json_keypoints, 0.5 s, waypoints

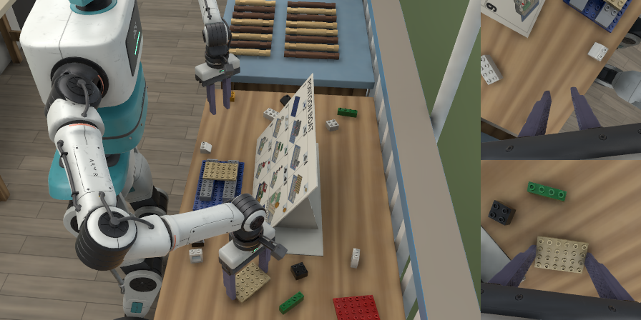R 387 -393 23, 0 0 -100, -76 -65 0, 95. L 330 195 81, 0 0 -100, -86 -52 0, 39. Base. Camera 356 -1021 1067, 2 70 -71, 100 -4 -1
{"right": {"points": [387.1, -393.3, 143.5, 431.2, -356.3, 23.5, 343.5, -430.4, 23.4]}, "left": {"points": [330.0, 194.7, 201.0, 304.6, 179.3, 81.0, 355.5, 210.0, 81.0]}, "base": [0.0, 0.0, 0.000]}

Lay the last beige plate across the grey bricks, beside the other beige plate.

{"right": {"points": [323.5, -330.3, 183.0, 371.0, -308.0, 63.0, 276.6, -353.4, 63.0]}, "left": {"points": [440.1, 213.2, 197.4, 414.0, 189.8, 77.3, 467.0, 236.2, 77.4]}}
